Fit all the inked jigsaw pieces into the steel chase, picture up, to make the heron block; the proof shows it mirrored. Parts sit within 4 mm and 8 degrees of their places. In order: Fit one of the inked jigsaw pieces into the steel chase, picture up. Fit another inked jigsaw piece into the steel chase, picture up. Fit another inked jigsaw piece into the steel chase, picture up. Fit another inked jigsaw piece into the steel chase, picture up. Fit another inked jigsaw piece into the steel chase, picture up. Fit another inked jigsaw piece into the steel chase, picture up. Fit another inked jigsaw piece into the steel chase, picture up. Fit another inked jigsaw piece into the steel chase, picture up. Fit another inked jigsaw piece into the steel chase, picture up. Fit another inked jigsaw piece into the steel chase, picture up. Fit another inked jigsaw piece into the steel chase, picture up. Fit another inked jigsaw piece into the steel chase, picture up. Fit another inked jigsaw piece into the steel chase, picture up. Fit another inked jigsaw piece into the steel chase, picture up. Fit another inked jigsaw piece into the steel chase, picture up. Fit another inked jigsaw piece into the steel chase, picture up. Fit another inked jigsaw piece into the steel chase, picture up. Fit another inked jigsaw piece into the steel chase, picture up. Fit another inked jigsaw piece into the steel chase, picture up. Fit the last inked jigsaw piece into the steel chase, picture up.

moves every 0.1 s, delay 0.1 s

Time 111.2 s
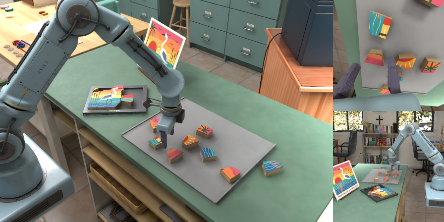C536 R508673448500600500539500592060e450565439

R506509491
R502508498500501500500
R500505500
hold
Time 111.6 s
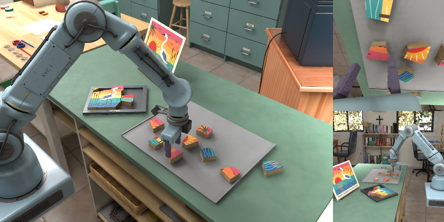C536 R510677444499600500545500589060e453567439

R500500500
hold
hold
R500506500
R500511500
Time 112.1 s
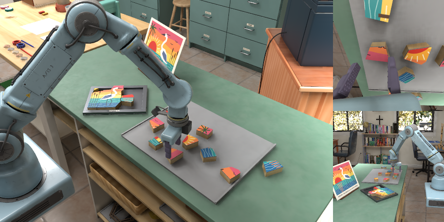C536 R511677444499600500545500589060e454568439

R500512500e507505498
R500509500
R500507500
R499505500
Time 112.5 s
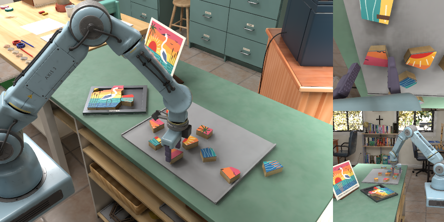C536 R511682444499600500545500589060e456570439

R499503499
R500501499500500500487
hold
hold
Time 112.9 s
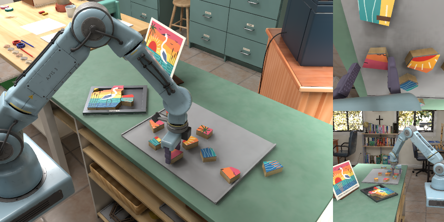C536 R510683444499600500545500589057e456570438

hold
hold
R500500500500500500491
hold
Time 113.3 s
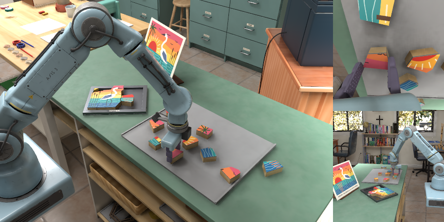C536 R510683444499600500545500589051e456570438

hold
R499499500
R499495500
R500490500
